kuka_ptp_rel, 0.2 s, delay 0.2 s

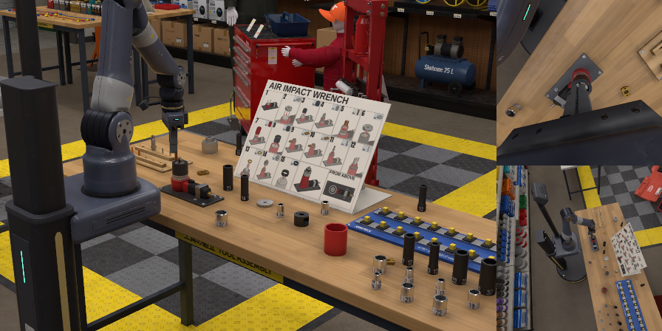R joints -12 18 119 0 43 -138, 342 61 144, -1 0 -100, 50 87 0, 2. Torso joints 575. Base. Camera -1069 -1582 833, 69 65 -33, 69 -73 0

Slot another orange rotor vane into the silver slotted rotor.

PTP_REL {A1 0.01, A2 0.70, A3 0.31, A4 0.00, A5 -1.01, A6 -0.01}
GRIP(0.3)
